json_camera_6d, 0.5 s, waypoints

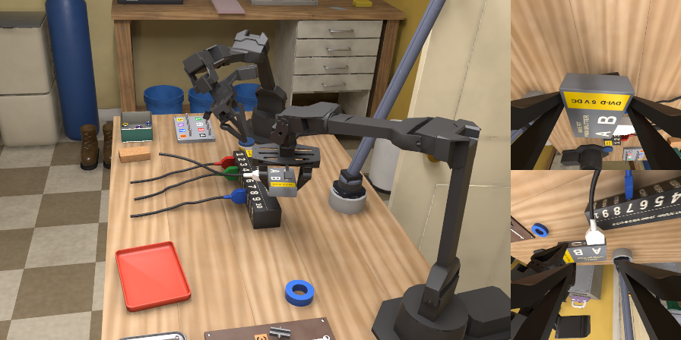R -25 -86 1253, 55 79 27, 4 -35 93, 54. L 64 35 1220, -4 70 71, -100 -3 -2, 65. Camera 800, 5 -86 -51
{"right": {"position": [-0.025, -0.086, 1.253], "rotation": [-0.833, 0.503, 0.230, 0.045, -0.353, 0.935], "gripper": 0.054}, "left": {"position": [0.064, 0.035, 1.220], "rotation": [-0.008, 0.715, -0.699, -0.999, -0.035, -0.023], "gripper": 0.065}}

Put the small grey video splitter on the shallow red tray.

{"right": {"position": [-0.081, -0.142, 1.247], "rotation": [-0.848, 0.447, 0.284, 0.150, -0.312, 0.938], "gripper": 0.054}, "left": {"position": [-0.015, 0.043, 1.190], "rotation": [0.103, 0.751, -0.652, -0.993, 0.038, -0.114], "gripper": 0.060}}
